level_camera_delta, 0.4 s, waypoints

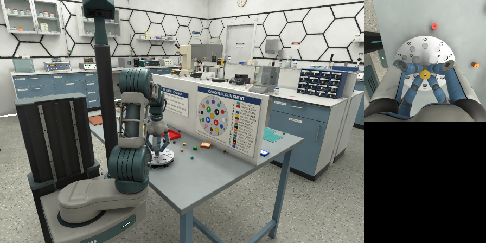R -119 490 977, 0 100 0, 100 0 -9, 22, tips 0 -21 156, 20 0 156, 0 20 156, -21 0 156. Base. Camera 1407, 1 33 94, 100 -2 0

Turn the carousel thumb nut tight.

R500500500500501500512t500495501i506500501m500507501r494500501 B500500500
